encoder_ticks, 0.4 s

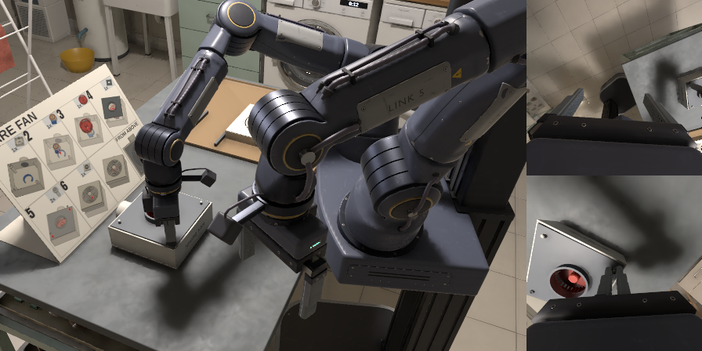R joints -17 78 35 69 -58 66 -127, 479 132 86, -1 1 -100, -26 97 1, 8. L joints 13 -14 -18 113 -23 70 19, 250 424 321, 0 0 -100, 70 -71 0, 110. Torso joints 583. Base. Camera 249 834 805, 4 -79 -61, -100 -8 4
1857,2931,2449,2837,1384,2798,607,8,2194,1891,1839,3336,1790,2848,2266,110,583,0,0,2048

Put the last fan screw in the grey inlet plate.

1858,2942,2442,2835,1379,2787,608,0,2194,1891,1839,3336,1790,2848,2266,110,583,0,0,2048
